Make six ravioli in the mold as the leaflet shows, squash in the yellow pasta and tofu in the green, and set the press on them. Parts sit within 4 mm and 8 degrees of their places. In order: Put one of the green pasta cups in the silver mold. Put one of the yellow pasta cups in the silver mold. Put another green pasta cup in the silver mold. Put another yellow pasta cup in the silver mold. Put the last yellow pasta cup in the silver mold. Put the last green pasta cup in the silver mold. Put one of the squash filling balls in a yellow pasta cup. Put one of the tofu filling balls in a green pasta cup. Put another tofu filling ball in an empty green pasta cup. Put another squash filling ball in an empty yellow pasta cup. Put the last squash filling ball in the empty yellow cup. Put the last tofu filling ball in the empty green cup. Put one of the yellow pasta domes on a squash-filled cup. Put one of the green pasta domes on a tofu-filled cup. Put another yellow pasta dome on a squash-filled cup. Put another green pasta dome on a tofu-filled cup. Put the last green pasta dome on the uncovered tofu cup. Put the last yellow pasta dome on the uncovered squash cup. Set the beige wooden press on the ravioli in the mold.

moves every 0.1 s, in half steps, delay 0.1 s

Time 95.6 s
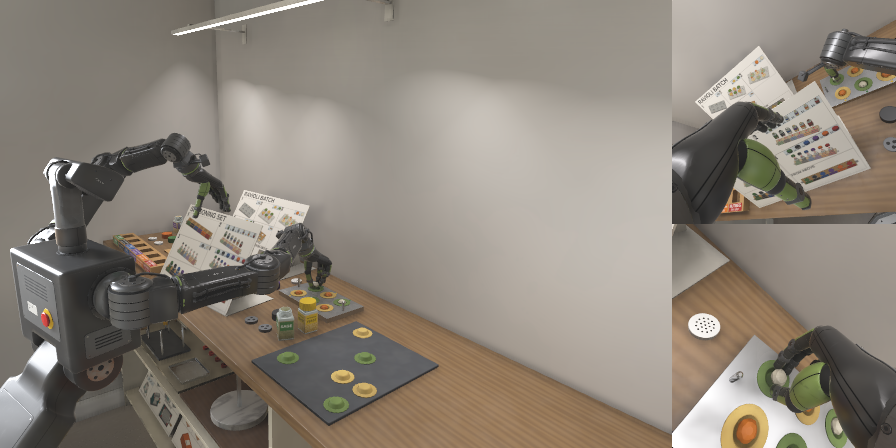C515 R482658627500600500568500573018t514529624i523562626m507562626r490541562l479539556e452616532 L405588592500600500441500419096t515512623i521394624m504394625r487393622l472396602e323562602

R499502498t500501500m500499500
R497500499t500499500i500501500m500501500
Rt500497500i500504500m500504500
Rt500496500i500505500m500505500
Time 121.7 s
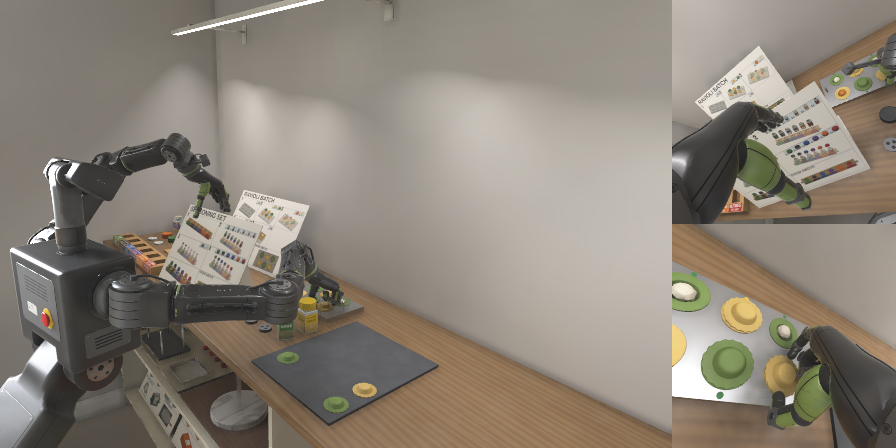C515 R492664588500600500592500539031t515516608i516578609m506545564r490542558l478541552e467620500 L406588592500600500441500419096t515512623i521394624m504394625r487393622l472396602e323561602

R497494499t499498502i499503504
R497488499t500497504i500503504
R497474499i500502503m500499504r500500502l500499502
R495458496t500498502m500499507r500500504l501498503
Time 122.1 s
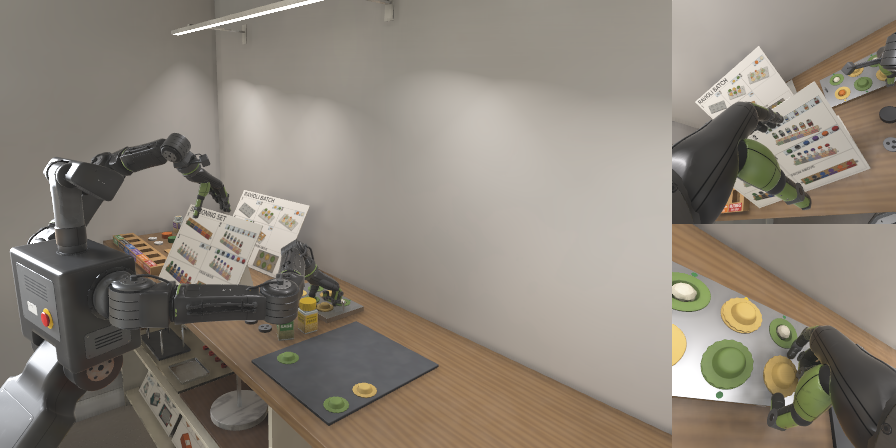C515 R492662588500600500592500539035t515513611i516581613m506545564r490542558l478541552e467619500 L405588592500600500441500419096t515512623i521394624m504394625r487393622l472396602e323561602

R491436482i499500500m500499507r500499503l501498506
R488420463m500500506r500500502e505464471
R482418443r500500502
R477428427r500500502
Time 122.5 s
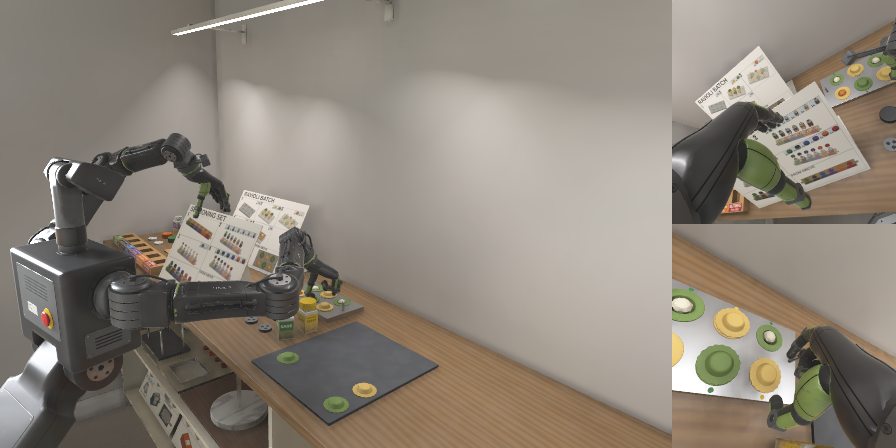C515 R490649582500600500592500539035t515512612i515581613m506544573r490541562l479539558e468612493 L405589592500600500441500419096t515512623i521394624m504394625r487393622l472396602e323562602

R473440417m500500501r500500502l500500501
R470454410r500500502l500500501
R469472404r500500502
R468488399e493500407
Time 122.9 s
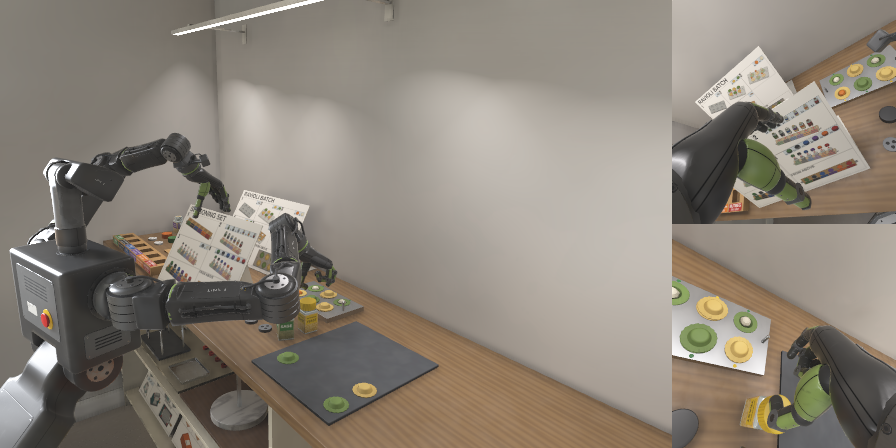C515 R485637564500600500592500539036t515512612i515581613m506544574r490541564l479539559e469611477 L405588592500600500441500419096t515512623i521394624m504394625r487393622l472396602e323562602

R468496399r500499501e486500404
R468498399500500500500r500499501
R468510399
R469522401
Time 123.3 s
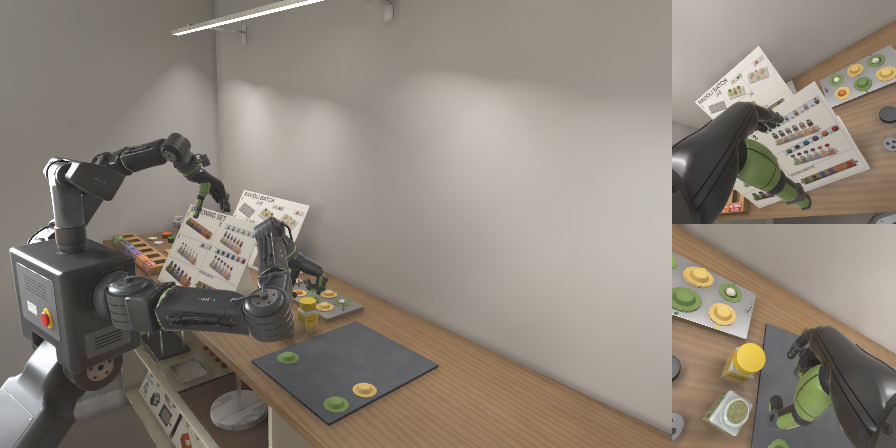C515 R479637542501600501592499539036t515512612i515581613m506544574r490540566l479539559e464612455 L405589592500600500441500419096t515512623i521394624m504394625r487393622l472396602e323561602

R472540409
R475554416
R477566427
R479570438
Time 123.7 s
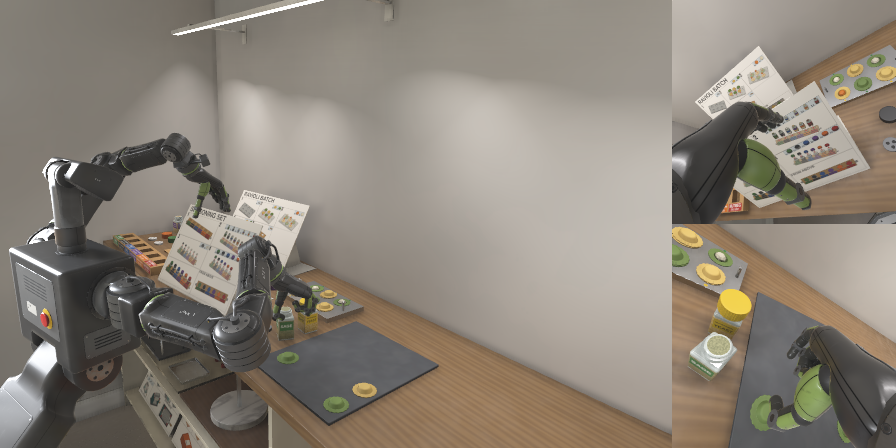C515 R474647523500600501592500539036t515512612i515581613m506544574r490540566l479539559e453614435 L405588592500600500441500419096t515512623i521394624m504394625r487393622l472396602e323562602

R486562459
R493546481
R498524497
hold
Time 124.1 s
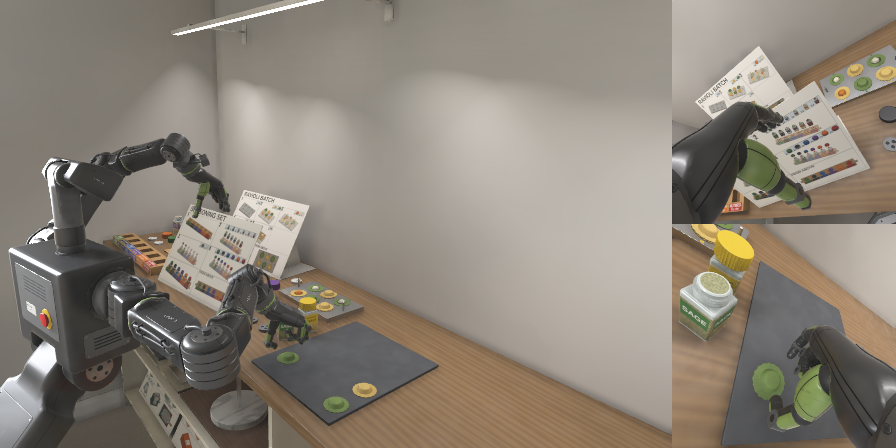C515 R471659515499600501592500539036t515512612i515581613m506544574r490540566l479539559e447614428 L405588592500600500441500419096t515512623i521394624m504394625r487393622l472396602e323562602

R498498501
hold
R497498499
R498512501
R498524501499498498500
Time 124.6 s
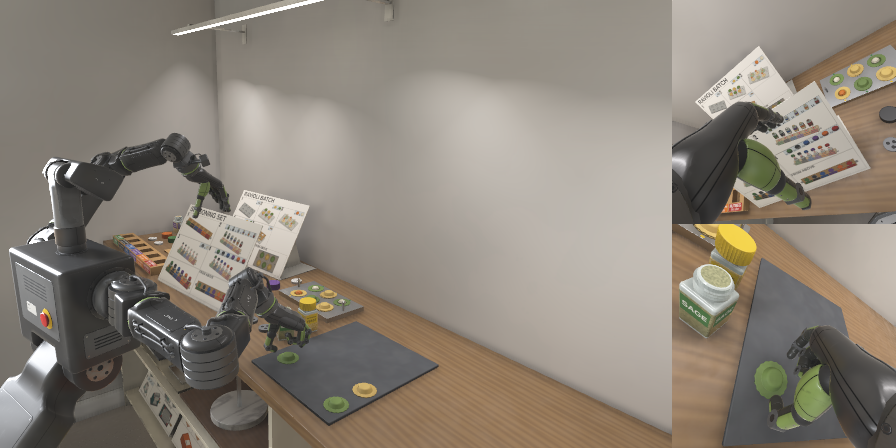C515 R471661515499600501592500539036t515512612i515581613m506544574r490540566l479539559e447614428 L405588592500600500441500419096t515512623i521394624m504394625r487393622l472396602e323561602

R498528501
R498522501
R498518501
R498514501t501505495i501496495
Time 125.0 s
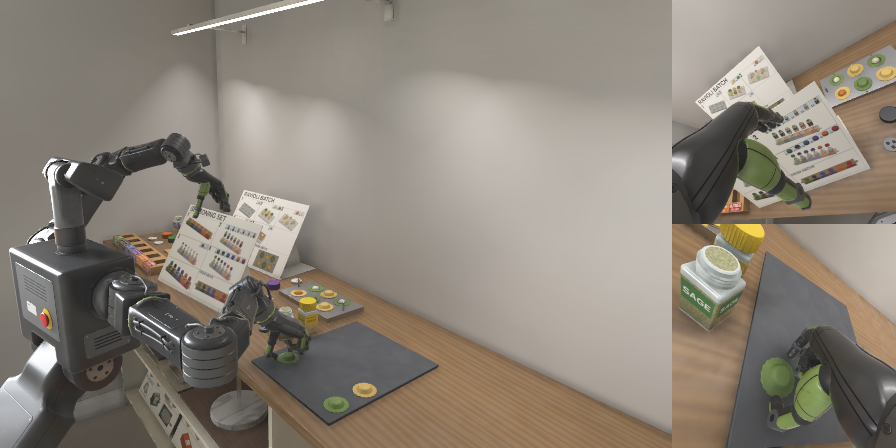C515 R471666515500600500592500540036t515512612i515581613m506544574r490540566l479539559e447614428 L405588592500600500441500419096t515512623i521394624m504394625r487393622l472396602e323561602

R498510501
R501512502i501496496
Rt500499500i500501500
R498506501t500502500i500497500m500500499
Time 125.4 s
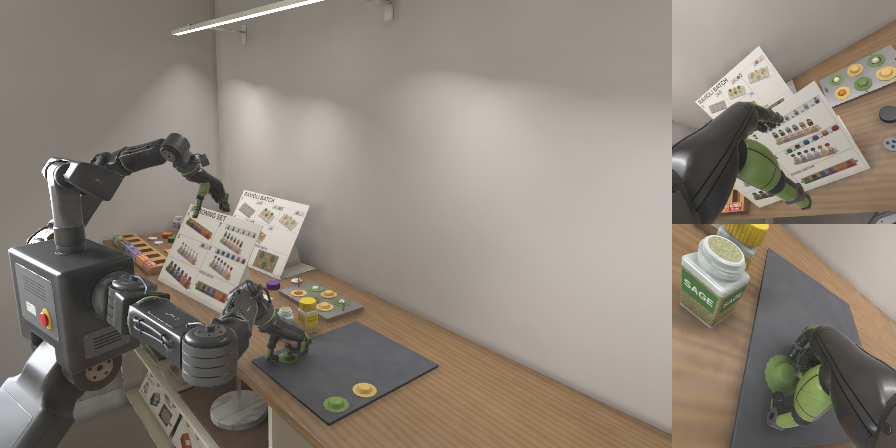C515 R471668516500600501592500539031t515516607i516579608m506544574r490540566l479539559e447614428 L405588592500600500441500419096t515512623i521394624m504394625r487393622l472396602e323561602

Rt500503500i500496500m500500497r500500497l501500497
Rt501504500
Rm500500497r500500497
Rm500500497r500500497l501500497
R498500501
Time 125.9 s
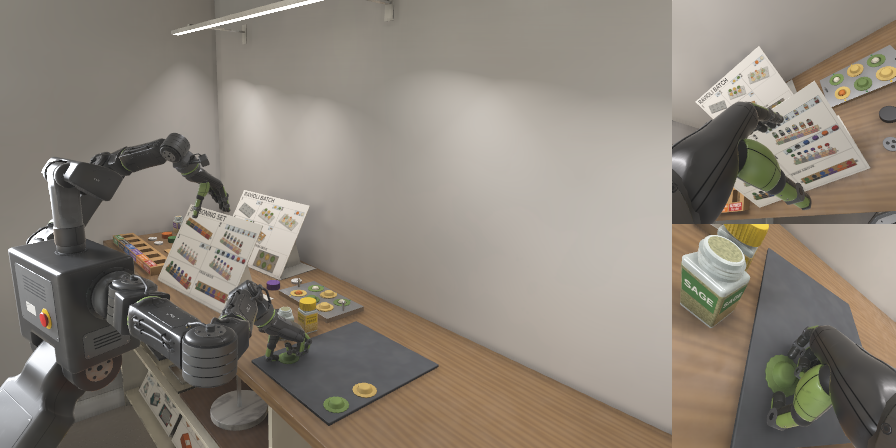C515 R471668516500600501592500539031t515516607i516579608m506544570r490540562l479539556e447614428 L405588592500600500441500419096t515512623i521394624m504394625r487393622l472396602e323561602

R497494499m500500497r500500497
R498488501m500500497l500501498
R498480501
R498466501t500504499i501496499m500500497r500501498
